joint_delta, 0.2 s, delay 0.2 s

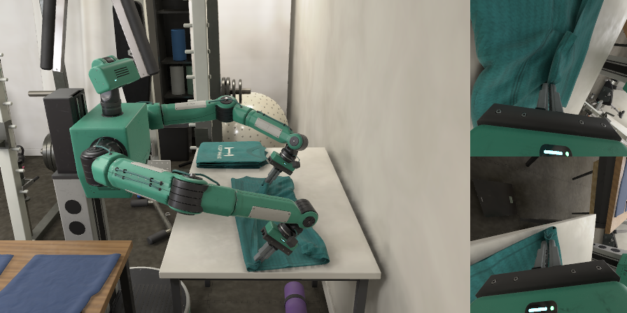R joints 94 38 -118 62 -65 110 -77, 599 -397 829, -66 -8 -75, -74 -10 66, 4. L joints 94 13 -112 52 130 -101 -47, 652 106 857, -57 -7 -82, -81 -10 57, 4. Torso joints 534. Base. Camera 570 -1511 1657, -3 92 -39, 100 3 -2

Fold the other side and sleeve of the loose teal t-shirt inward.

R495490503478501503488502 L483486502462495491481496 B500500500
